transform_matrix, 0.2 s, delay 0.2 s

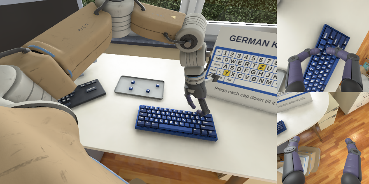R 317 -384 280, 60 13 -79, 8 -99 -11, 126, tips 0 -74 146, 0 74 147. L 460 126 49, 8 -31 -95, -44 -86 25, 15, tips 0 16 130, 0 -16 131. Base. Head 46 46. Camera 82 57 479, 48 50 -72, 72 -69 0
right matrix: 0.797 0.075 0.599 0.317 -0.007 -0.991 0.134 -0.384 0.604 -0.111 -0.789 0.280; gripper: 0.126; thumb: 0.000 -0.074 0.146; index: 0.000 0.074 0.147
left matrix: 0.892 -0.444 0.083 0.460 -0.400 -0.861 -0.315 0.126 0.211 0.247 -0.946 0.049; gripper: 0.015; thumb: 0.000 0.016 0.130; index: 0.000 -0.016 0.131
base: 0.000 0.000 0.000
head: 0.808 0.802

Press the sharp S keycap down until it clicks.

right matrix: 0.797 0.075 0.600 0.316 -0.007 -0.991 0.133 -0.384 0.605 -0.110 -0.789 0.279
left matrix: 0.997 -0.081 -0.005 0.461 -0.078 -0.938 -0.338 0.128 0.023 0.337 -0.941 0.056; index: 0.000 -0.015 0.130
